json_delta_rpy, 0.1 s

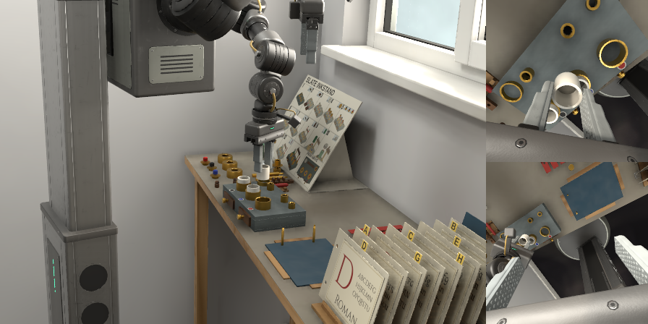R 381 -136 457, 0 0 -100, -45 -89 0, 110. L 397 70 131, 0 0 -100, -92 -39 0, 33. Base. Camera -502 -1456 701, 46 84 -30, 88 -47 3

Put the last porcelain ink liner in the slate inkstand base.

{"left": {"position": {"x": -8.9, "y": -15.7, "z": -2.8}, "rotation": {"roll": 0.2, "pitch": 0.0, "yaw": -0.1}, "grip": 0.22}}
